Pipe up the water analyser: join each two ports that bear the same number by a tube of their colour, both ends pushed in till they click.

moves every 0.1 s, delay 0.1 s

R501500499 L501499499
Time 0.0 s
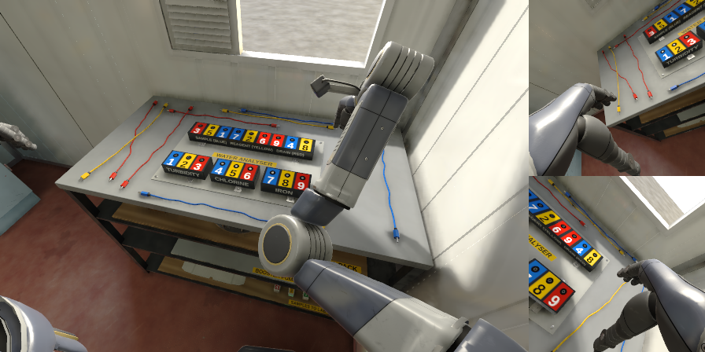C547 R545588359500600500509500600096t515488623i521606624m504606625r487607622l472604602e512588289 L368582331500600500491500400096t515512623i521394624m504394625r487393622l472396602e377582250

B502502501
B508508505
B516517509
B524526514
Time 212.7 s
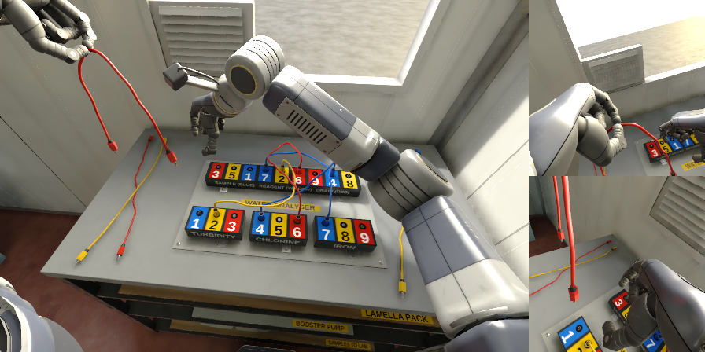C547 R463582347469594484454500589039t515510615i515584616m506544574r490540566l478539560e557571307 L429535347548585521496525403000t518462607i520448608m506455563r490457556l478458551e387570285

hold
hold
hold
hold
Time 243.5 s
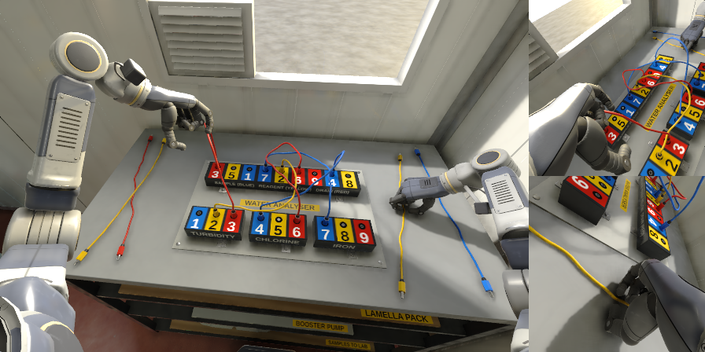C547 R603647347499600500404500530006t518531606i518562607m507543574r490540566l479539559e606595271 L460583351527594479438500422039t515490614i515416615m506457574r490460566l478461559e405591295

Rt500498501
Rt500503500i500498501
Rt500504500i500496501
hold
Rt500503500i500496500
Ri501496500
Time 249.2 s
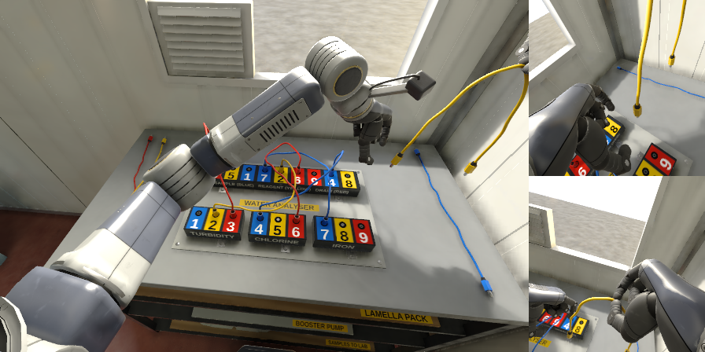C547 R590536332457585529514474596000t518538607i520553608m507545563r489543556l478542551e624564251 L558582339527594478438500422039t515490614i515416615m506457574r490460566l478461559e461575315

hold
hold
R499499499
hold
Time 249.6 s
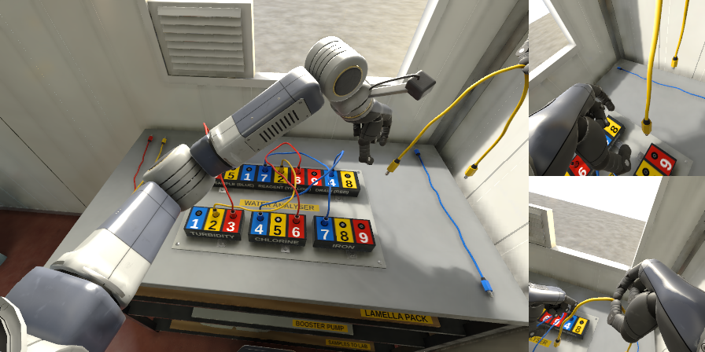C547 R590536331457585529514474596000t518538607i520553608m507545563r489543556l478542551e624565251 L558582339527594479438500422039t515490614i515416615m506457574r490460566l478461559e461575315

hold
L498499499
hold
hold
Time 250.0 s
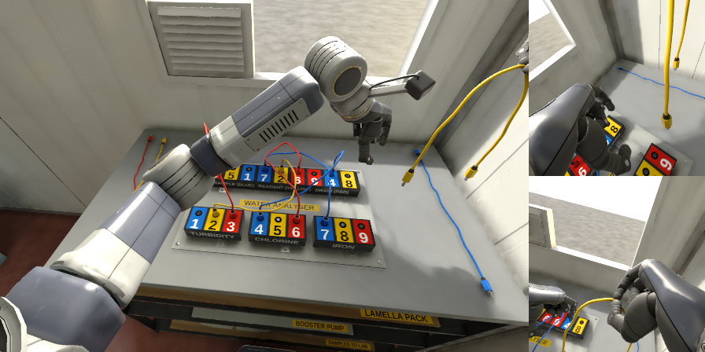C547 R590536331457585529514474596000t518538607i520553608m507545563r489543556l478542551e624565251 L558582339527594479438500422039t515490614i515416615m506457574r490460566l478461559e461575315

hold
hold
hold
hold
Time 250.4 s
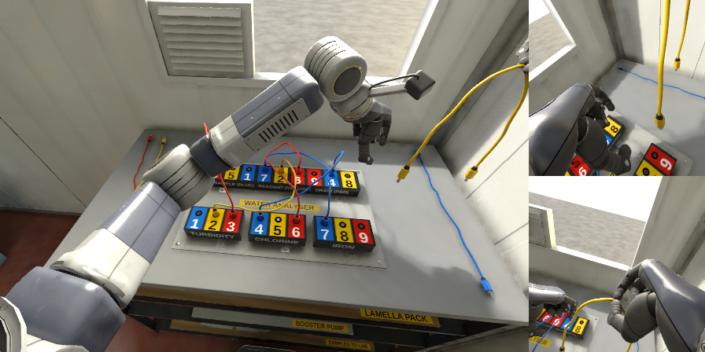C547 R590536331457585529514474596000t518538607i520553608m507545563r489543556l478542551e624564251 L558582339527594479438500422039t515490614i515416615m506457574r490460566l478461559e461575315

hold
hold
hold
hold
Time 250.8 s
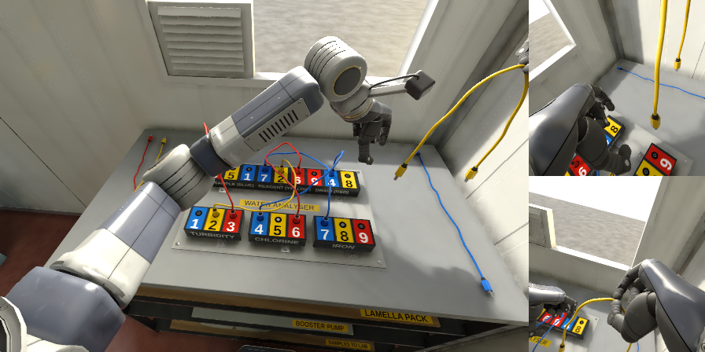C547 R590536331457585529514474596000t518538607i520553608m507545563r489543556l478542551e624564251 L558582339527594479438500422039t515490614i515416615m506457574r490460566l478461559e461575315

hold
hold
hold
hold
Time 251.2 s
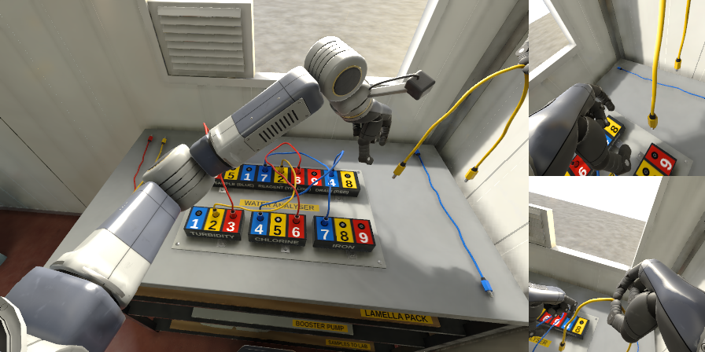C547 R590536331457585529514474596000t518538607i520553608m507545563r489543556l478542551e624565251 L558582339527594479438500422039t515490614i515416615m506457574r490460566l478461559e461575315

hold
hold
hold
hold
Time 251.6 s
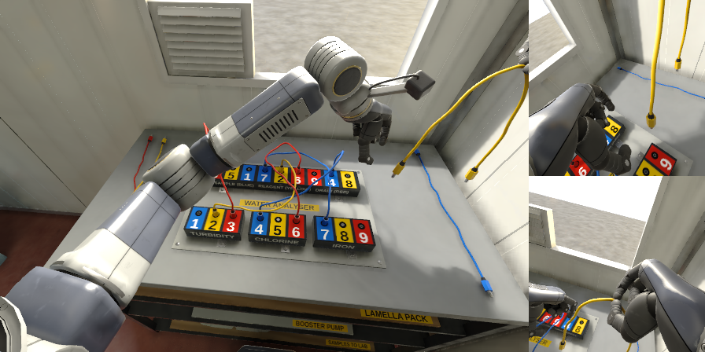C547 R590536331457585529514474596000t518538607i520553608m507545563r489543556l478542551e624565251 L558582339527594479438500422039t515490614i515416615m506457574r490460566l478461559e461575315

hold
hold
L500500498500503501500t500499499i500502498
L502501497499506502500t501491492i501510492
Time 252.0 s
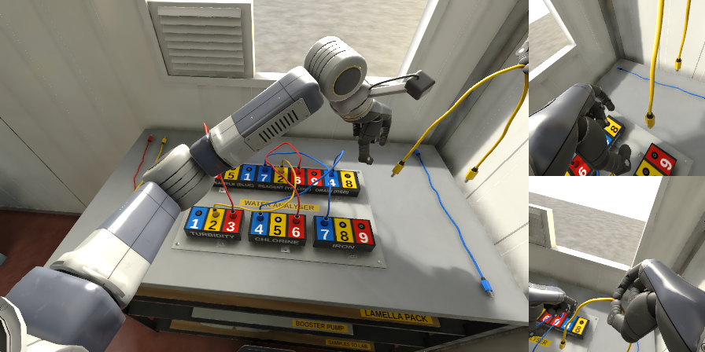C547 R590536331457585529514474596000t518538607i520553608m507545563r489543556l478542551e624565251 L558582339526594478437500422039t515490614i515416615m506457574r490460566l478461559e461575315

L505501496498511503500t500498500i500502500
L508502496498516504500t500496499i500503500m500500498r500500498l501500499
L511503494497520505500t501499497i501501497m501500500r500500501l501500500
L512503492497521505500i501504494r500500501
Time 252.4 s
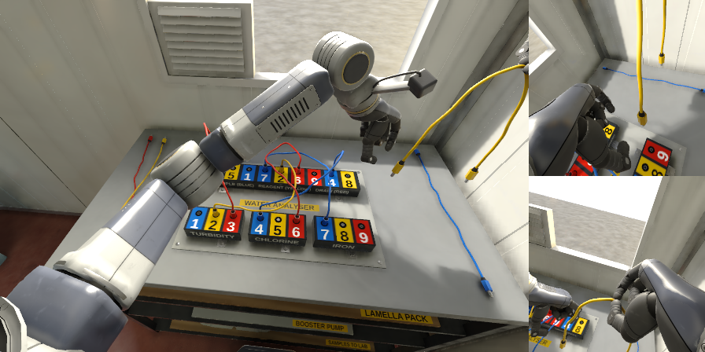C547 R590536331457585529514474596000t518538607i520553608m507545563r489543556l478542551e625565251 L560583338516594471424494436031t515485612i515422613m506457574r490460565l479461559e466573314

L510503491497518504500i501501496m500500501l500500501
L508503491498514503500t500497498i500503499
L505502491499509502500t500496499i500501500
L503501493500504501500t500497499i501503499m500500499r500500499l500500499
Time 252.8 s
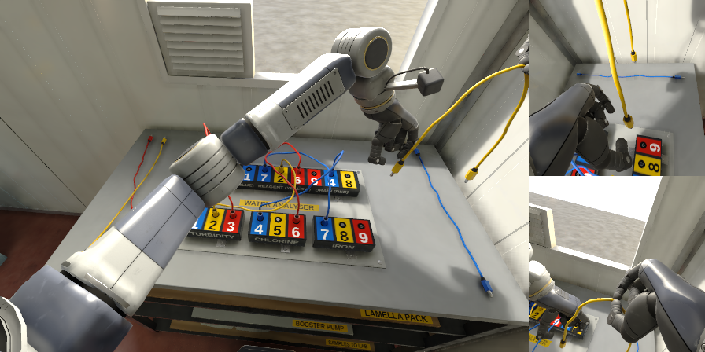C547 R590536331457585529514474596000t518538607i520553608m507545563r489543556l478542551e624564251 L564585335503594465411487456027t516483607i516425608m506457574r490460566l479461560e475567312

L500500496t500498500i500502500m500499500r500501500l501500500
Lt500500499i500502500r500500499l500500499
Lt500497499i500504499m500500498r500500498l500500498
Lt500501500i500501500m500501500r500499500l500499500
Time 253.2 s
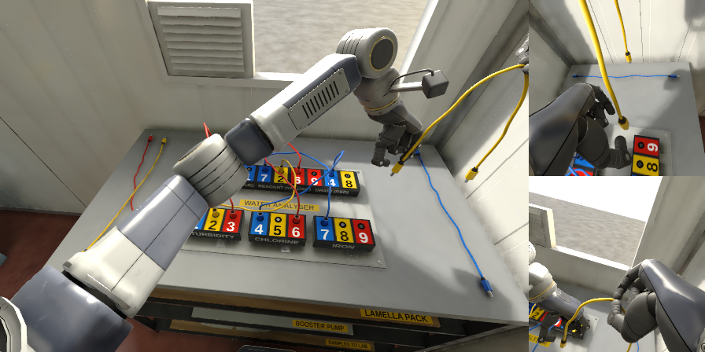C547 R590536331457585529514474596000t518538607i520553608m507545563r489543556l478542551e624564251 L565585333501594465410486459022t516479606i517428607m506456574r490460566l479461559e477567311

Lt500499500i500503500m500500501r500500501l500500501
L500500496t501496501i501504501
L502501494500501500500
L503502493t501496500i501505500
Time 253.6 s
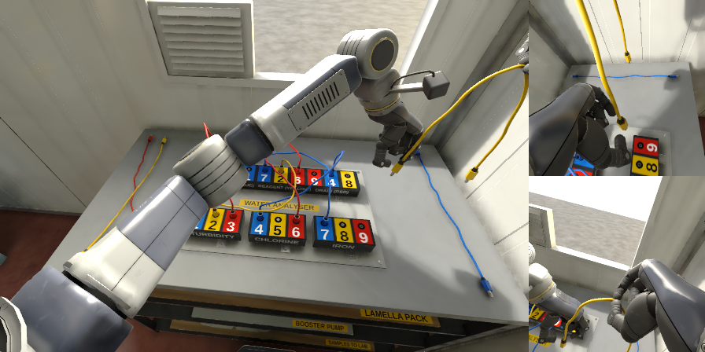C547 R590536331457585529514474596000t518538607i520553608m507545563r489543556l478542551e624564251 L566585332501594465410486459017t517477606i517432608m506456575r490460566l478461560e477567311

L502502493500501500500t500497500i500505500
L501501495t500497500i500505500
Lt500497500i500505500
Lt500497500i500505500
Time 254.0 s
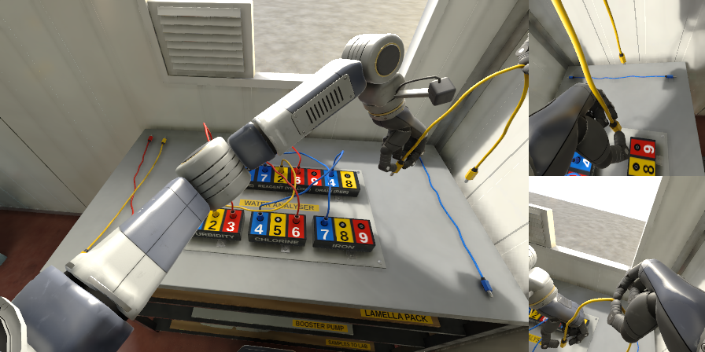C547 R590536331457585529514474596000t518538607i520553608m507545563r489543556l478542551e624564251 L567586330500594465409485461011t517473607i518437608m506456575r490460566l478461560e478568311

Lt501497500i501505500
Lt501496500i501505500
Lt500496500i500505500
Lt500499499i500502499
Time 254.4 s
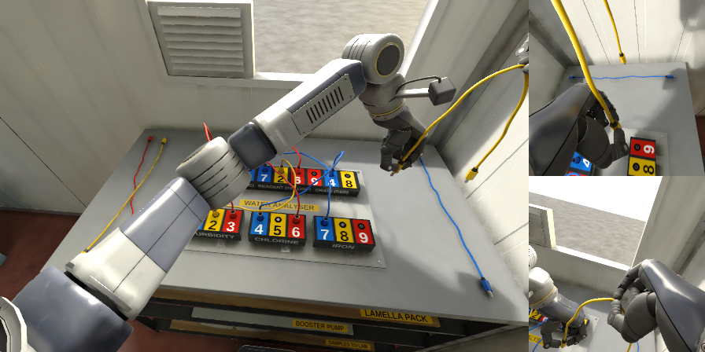C547 R590536331457585529514474596000t518538607i520553608m507545563r489543556l478542551e624564251 L567586330500594465409486461004t518468607i519443608m506456575r490460566l478461560e478568311

Lt501490494i502511493m500500498r500500498l501500498
R499500499 L498498498t503480487i505519485m500500497r500500497
R503501498t499500501i499501501m500500503r500499502l500499501 L499494496500499500500t503475484i505523481m500500497l501500497
R509504498499500499500t498484507i497518506m500499506r500498506l501498505e501500496 L501489493500497499500i506523481m500500497r500500497
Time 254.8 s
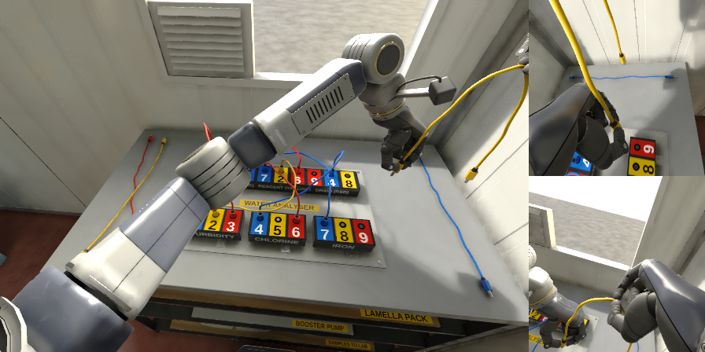C547 R590536331457585529514474596000t518538607i519553608m507545563r489543556l478542551e624565251 L567586330500594465409485460002t519467606i518444608m506456572r490460564l479461558e478568311

R517507497498499499500t497474508i496530507m499499510r501497507l501498508e501503493 L504481488501495498500t502474482i506525480m500500497r500500497l501500497e499491502
R524510496498499499500t497477505i497528505m499499508r500498507e501506493 L505474483502493498500m500500497r500500497
R531514496498499499500t497485502m500500506e501507493 L506467479502491497500m500500497r500500497l500499498
R534518496497498499500t499493500r500500502l500500502 L507463476501490497500m500500497r500500497l500500498
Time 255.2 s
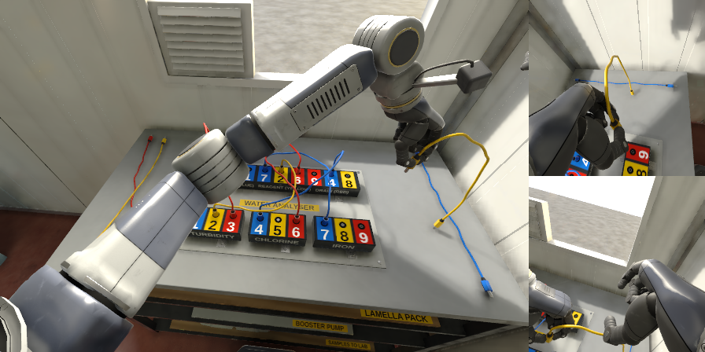C547 R599540330457586527512476596033t515515615i515581615m506543573r490540564l479539558e625566248 L569577325506594467413489452002t519466607i519443609m506456569r490460561l479461555e477564311

R533521495496498498500m500500501r500500502 L508460476502490497500
R528525493496498498500 L508460476502490496500i506526479m500500497r500499498l500499498
R519532490496498498500t501500500 L508461475502490496500
R512539488496498497500 L508461476502490497500m500500497
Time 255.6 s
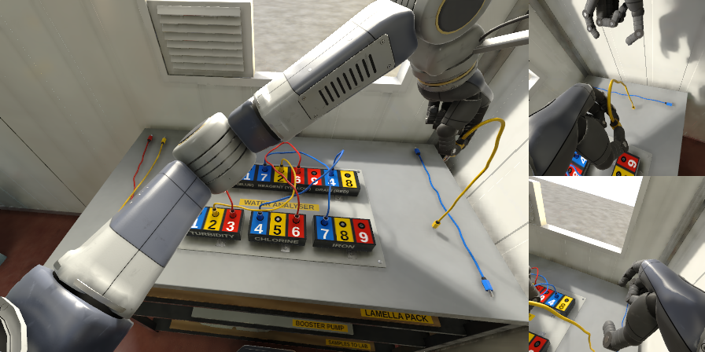C547 R613550328458589520509482598039t514510615i515584615m506544574r490540566l478539560e625570245 L574559315516594471421494439002t519466607i519443609m506456565r491460558l479460552e480557310

R505545485495498497500e496527483 L507465477501491497500i506526478m500499498r499499499l500499499e511475492
R499549483495498497500e493530482 L505471481501492497500
R497551483495498497500e491531482 L503479487501494498500
R496552484495497498500e489531483 L501487492501496499500r500499499l500499499
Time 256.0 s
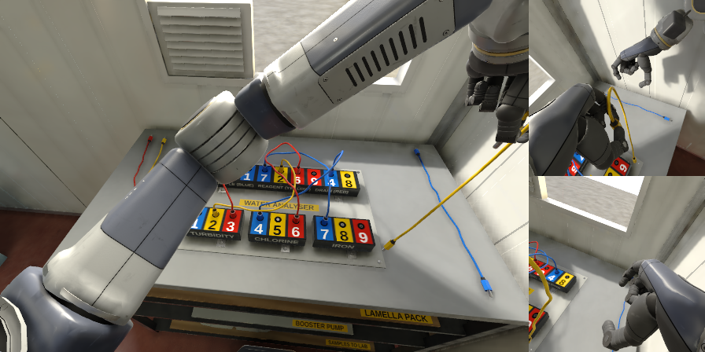C547 R616572322462591513505488599039t515510615i515584615m506543574r490540566l478539560e623582239 L577546306524594476430499429002t519466607i519443609m506455563r490459557l478459551e484547307

R497552484494497498500e487530484 L500493496
R497552484495497498500e485529484
R496551486496498498500
R495550488496498498500
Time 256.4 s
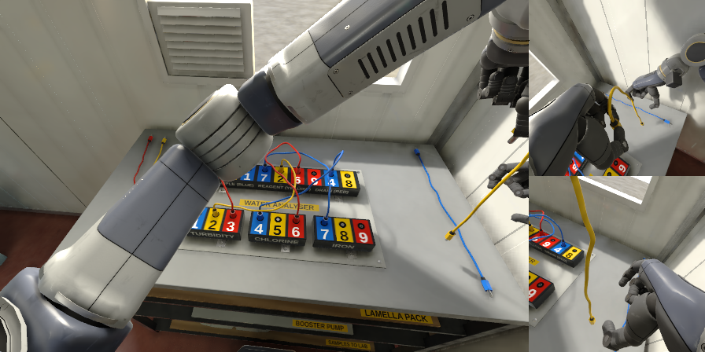C547 R615596315464593504501496600039t515510615i515584615m506543574r490540566l478539560e617596231 L578543305524594477432500427002t519466607i519443609m506455563r490458556l478458551e486544305

R493549492497499498500
R491548495e479525490
R490542498499499499500
R492534499
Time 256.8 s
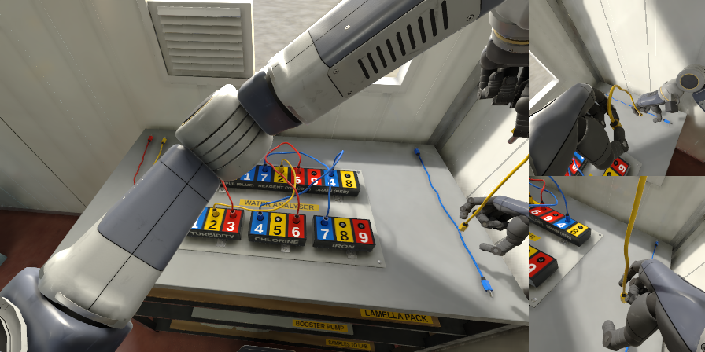C547 R612617312465594500499500600039t515510615i515584615m506543574r490540566l478539560e608609225 L578543305524594477431500427002t519466607i519443609m506455563r490458556l478458551e486544305

R494524499
R495515499
R497506500
R499501500
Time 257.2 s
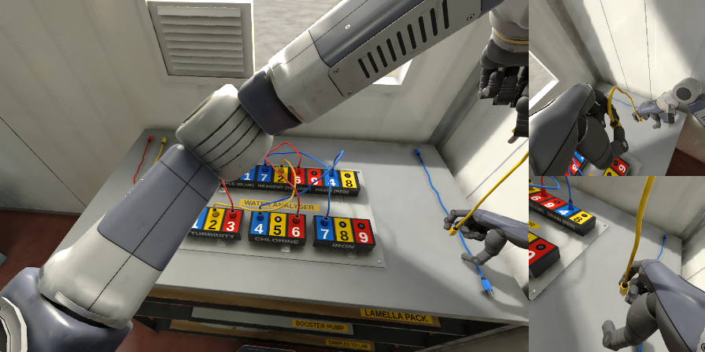C547 R610627312466594499498500600039t515510615i515584615m506543574r490540566l478539560e601615224 L578543305524594477431500427002t519466607i519443609m506455563r490458556l478458551e486544305

hold
R499499499
hold
hold
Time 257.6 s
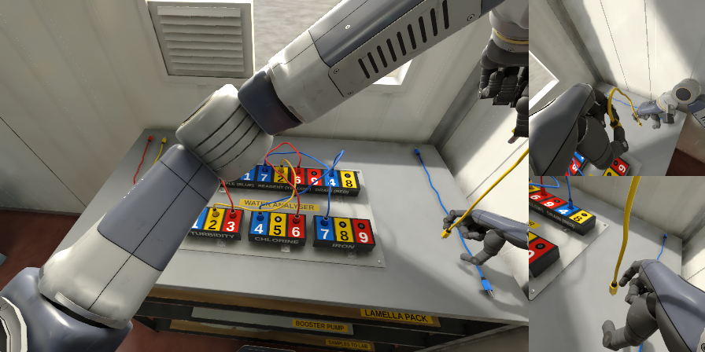C547 R610627312466594499498500600039t515510615i515584615m506543574r490540566l478539560e601615224 L578543305524594477431500427002t519466607i519443609m506455563r490458556l478458551e486544305

hold
hold
hold
hold
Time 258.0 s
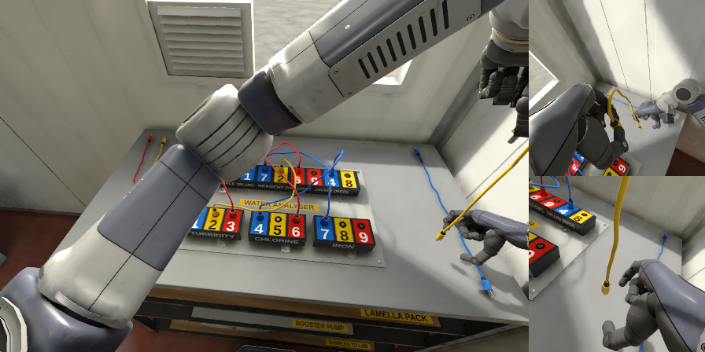C547 R610627312466594499499500600039t515510615i515584615m506543574r490540566l478539560e601615224 L578543305524594477431500427002t519466607i519443609m506455563r490458556l478458551e486544305

hold
hold
hold
hold
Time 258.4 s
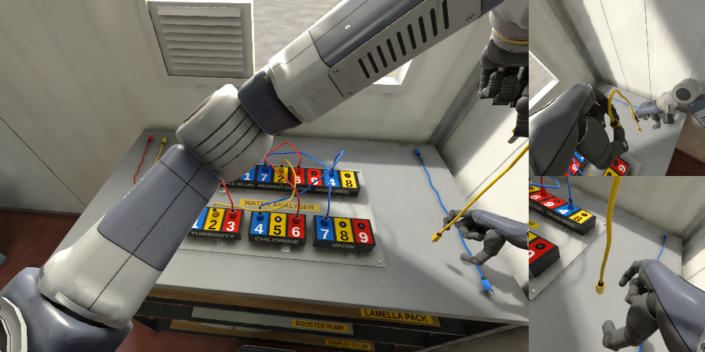C547 R610627312466594499499500600039t515510615i515584615m506543574r490540566l478539560e601615224 L578543305524594477431500427002t519466607i519443609m506455563r490458556l478458551e486544305

hold
hold
hold
hold
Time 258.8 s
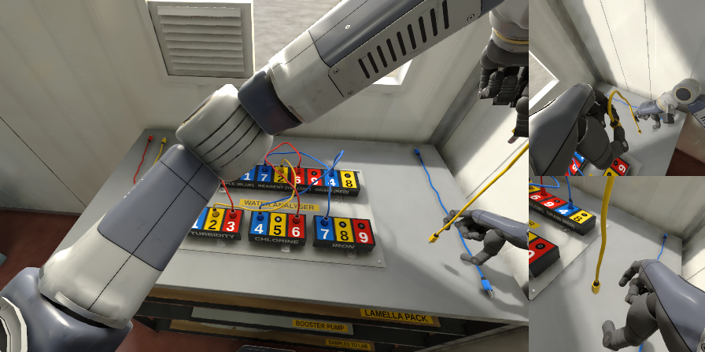C547 R610627312466594499499500600039t515510615i515584615m506543574r490540566l478539560e601615224 L578543305524594477431500427002t519466607i519443609m506455563r490458556l478458551e486544305

Lt501475482i506526477r500499500
hold
hold
hold
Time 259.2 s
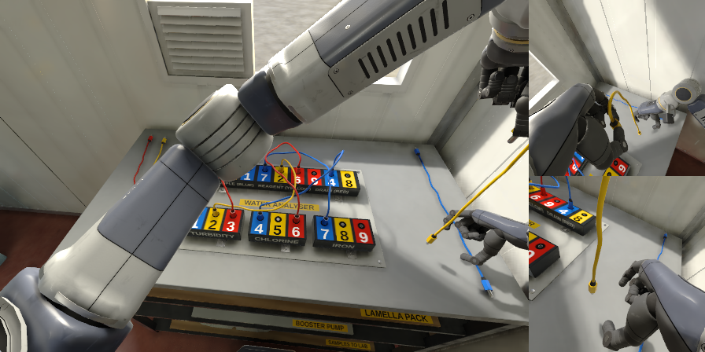C547 R610627312466594499499500600039t515510615i515584615m506543574r490540566l478539560e601615224 L578543305524594477431500427002t518466607i519443609m506455563r490457556l478458551e486544305

hold
hold
hold
hold
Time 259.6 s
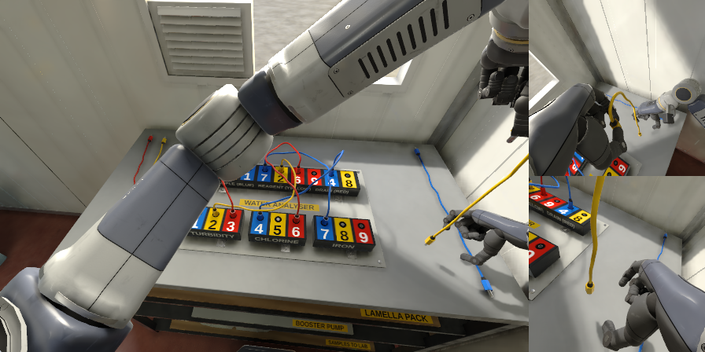C547 R610627312466594499499500600039t515510615i515584615m506543574r490540566l478539560e601615224 L578543305524594477431500427002t517466607i519443609m506455563r490457556l478458551e486544305

hold
hold
hold
hold
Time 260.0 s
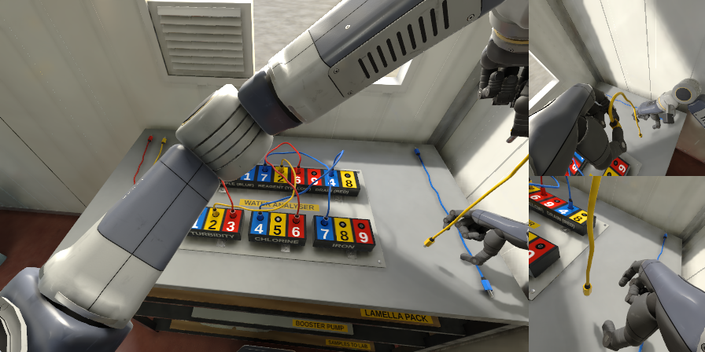C547 R610627312466594499499500600039t515510615i515584615m506543574r490540566l478539560e601615224 L578543305524594477431500427002t517466607i519443609m506455563r490457556l478458551e486544305

hold
hold
hold
hold
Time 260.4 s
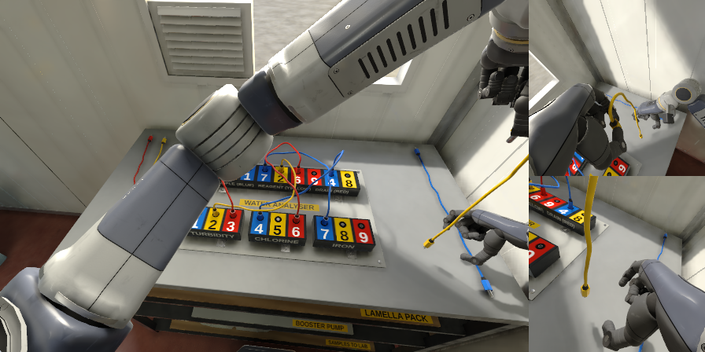C547 R610627312466594499499500600039t515510615i515584615m506543574r490540566l478539560e601615224 L578543305524594477431500427002t517466607i519443609m506455563r490457556l478458551e486544305

hold
hold
hold
hold
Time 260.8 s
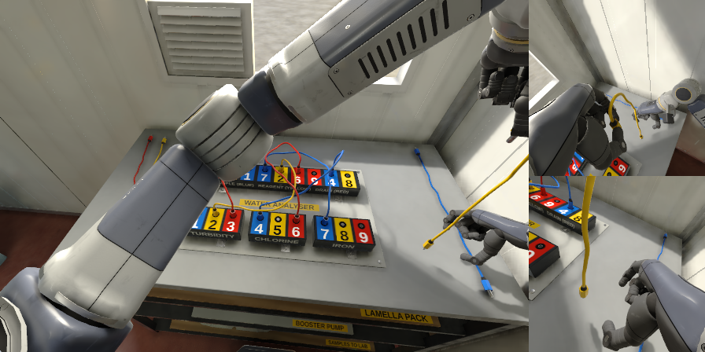C547 R610627312466594499499500600039t515510615i515584615m506543574r490540566l478539560e601615224 L578543305524594477431500427002t517466607i519443609m506455563r490457556l478458551e486544305

hold
hold
hold
hold
hold
